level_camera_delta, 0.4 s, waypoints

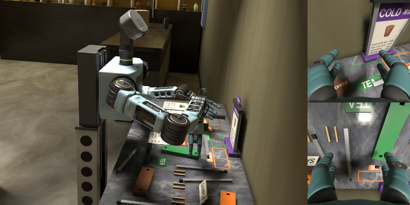R 224 687 1330, 0 100 0, 9 0 100, 112, tips 19 -66 131, 19 66 131, -19 66 131, -19 -66 131. L 376 641 1673, 84 40 -36, -39 0 -92, 92, tips 19 54 131, 19 -54 131, -19 -53 132, -19 54 131. Base. Camera 782, 2 34 94, 100 -5 0

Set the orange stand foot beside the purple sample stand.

R511495464500532501478t500514500i500486500m500485500r500515500 L500500500500500500499t500499500i500500500m500500500r500500500 B500500500
